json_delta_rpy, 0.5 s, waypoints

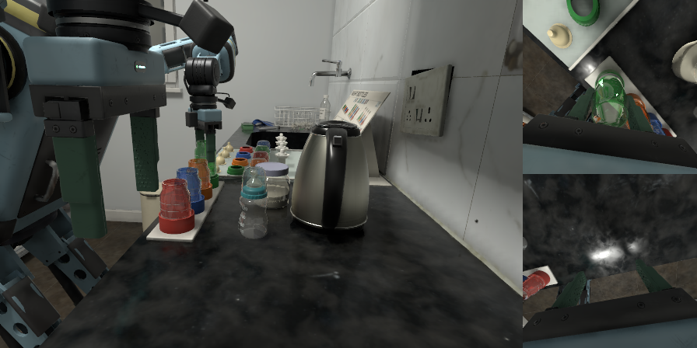R 402 -431 180, 0 1 -100, -1 -100 -1, 89. L 343 121 92, 1 -1 -100, 58 -81 2, 54. Base. Camera 534 -680 276, -5 96 -27, 100 6 3

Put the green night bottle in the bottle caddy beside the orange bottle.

{"right": {"position": {"x": -0.1, "y": 0.1, "z": 0.1}}, "left": {"position": {"x": 0.0, "y": -0.1, "z": -29.4}, "rotation": {"roll": -0.1, "pitch": 0.0, "yaw": 0.0}, "grip": 0.40}, "base": {"forward": 0.1, "left": 0.1, "turn_left": 0.0}}
